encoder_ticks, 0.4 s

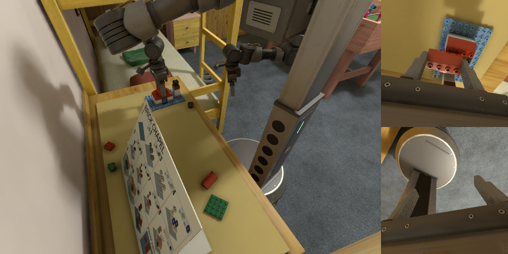R joints -2 -4 -53 97 -9 -110 20, 231 16 20, -11 -14 -98, 67 -74 3, 110. L joints 51 63 -78 113 -74 -24 31, 366 404 110, 0 0 -100, 97 -23 0, 63. Torso joints 856. Base. Camera -339 788 665, 54 -43 -72, -64 -77 -1
2029,2004,1443,3154,1943,797,2279,110,2627,2761,1156,3329,1205,1770,2402,63,856,0,0,2048

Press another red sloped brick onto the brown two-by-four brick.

2029,2004,1443,3154,1943,798,2279,110,2694,2722,1082,3254,1239,1796,2375,53,857,0,0,2048
